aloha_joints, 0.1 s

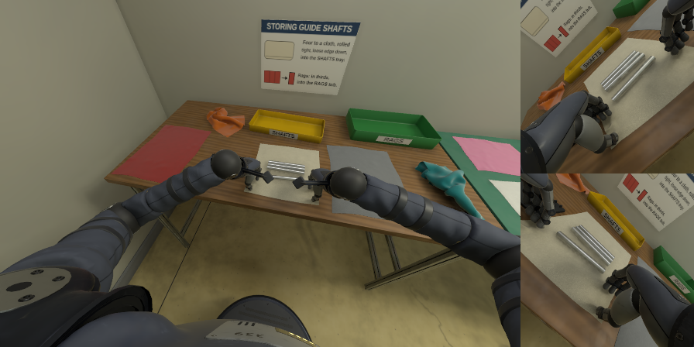R joints 62 39 -75 119 33 -81 66, 511 -88 874, 4 1 -100, 98 18 4, 35, tips 15 22 124, 21 72 125, 4 71 125, -13 71 122, -28 72 110. L joints 40 37 -48 121 28 -87 47, 511 126 874, 4 -1 -100, -98 17 -4, 34, tips 15 -22 125, 21 -72 125, 4 -70 125, -12 -69 122, -28 -73 110. Torso joints 655. Base. Head 12 48. Camera 127 17 1365, 65 14 -74, 21 -98 0
[0.695, 0.638, -0.839, 2.110, 0.483, -1.523, 0.827, 0.35, 0.015, -0.022, 0.125, 0.021, -0.072, 0.125, 0.004, -0.070, 0.125, -0.012, -0.069, 0.122, -0.028, -0.073, 0.110, 1.074, 0.676, -1.305, 2.076, 0.579, -1.413, 1.155, 0.36, 0.015, 0.022, 0.124, 0.021, 0.072, 0.125, 0.004, 0.071, 0.125, -0.013, 0.071, 0.122, -0.028, 0.072, 0.110, 0.655, 0.000, 0.000, 0.000, 0.212, 0.837]

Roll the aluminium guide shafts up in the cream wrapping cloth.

[0.685, 0.639, -0.843, 2.109, 0.472, -1.514, 0.829, 0.43, 0.015, -0.018, 0.125, 0.022, -0.074, 0.125, 0.004, -0.075, 0.125, -0.013, -0.075, 0.122, -0.028, -0.078, 0.110, 1.066, 0.678, -1.308, 2.072, 0.571, -1.404, 1.155, 0.43, 0.015, 0.019, 0.124, 0.021, 0.075, 0.125, 0.004, 0.075, 0.125, -0.013, 0.076, 0.122, -0.028, 0.078, 0.110, 0.655, 0.000, 0.000, 0.000, 0.212, 0.837]
